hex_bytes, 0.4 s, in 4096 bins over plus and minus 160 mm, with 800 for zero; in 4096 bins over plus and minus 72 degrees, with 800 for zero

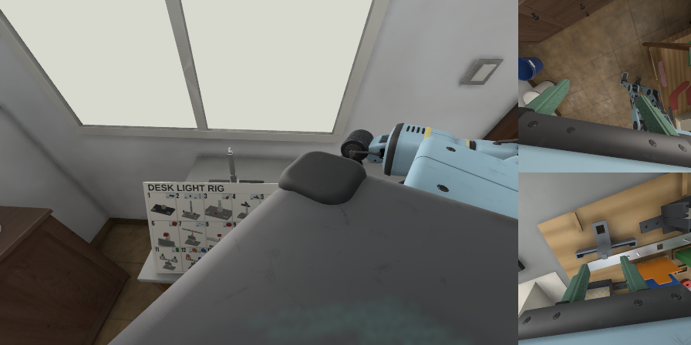R 272 503 424, 0 100 -1, 99 0 -15, 50. L -559 225 -229, 0 100 0, 66 0 75, 110. Base. Head -49 43. Camera 1440, 0 68 73, 100 0 0

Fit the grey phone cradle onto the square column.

8127FF9DA80280E7F28AF800800800800800800000800800800800800
